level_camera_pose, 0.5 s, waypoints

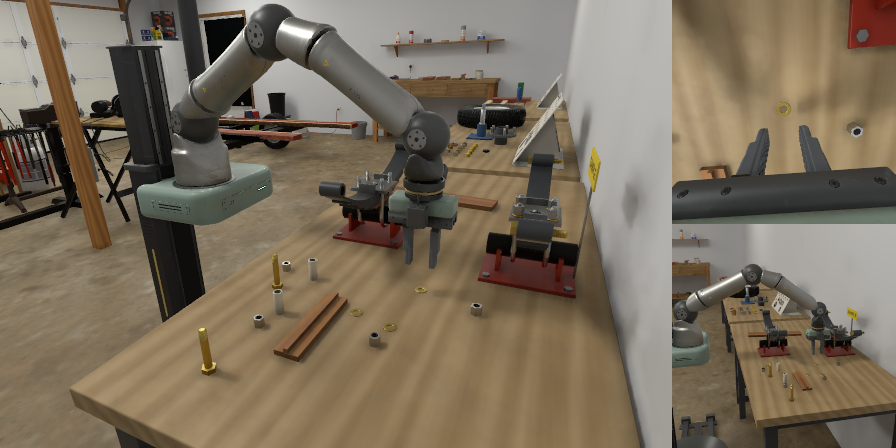R 143 343 679, 0 100 0, 90 0 -44, 34. Base. Camera 1216, -1 37 93, 100 3 0
R536586420500600500590500456034 B500500500

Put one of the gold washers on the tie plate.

R538597423
